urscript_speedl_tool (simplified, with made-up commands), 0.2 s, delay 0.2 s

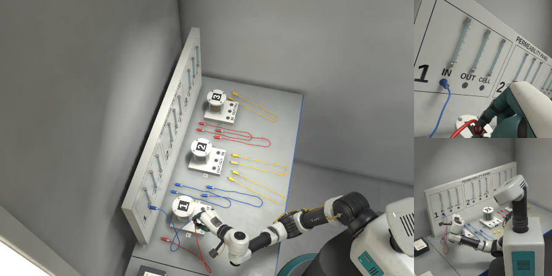R -65 1556 576, -55 79 27, -44 -55 71, 2, tips 14 34 124, 16 58 126, 7 45 62, -10 43 56, -22 42 50. Base. Camera 1762, -1 85 53, 100 1 0

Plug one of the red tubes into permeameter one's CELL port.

speedl(in_tool([-0.081, -0.011, 0.106, 0.23, 0.00, 1.09]), a=5)
rq_move(255)
set_thumb([-0.005, -0.005, 0.000])
set_index([-0.005, 0.006, 0.001])
set_middle([0.000, 0.000, 0.000])
set_ring([0.000, 0.000, 0.000])
set_little([0.000, 0.000, 0.000])
set_base([0.000, 0.000, 0.00])
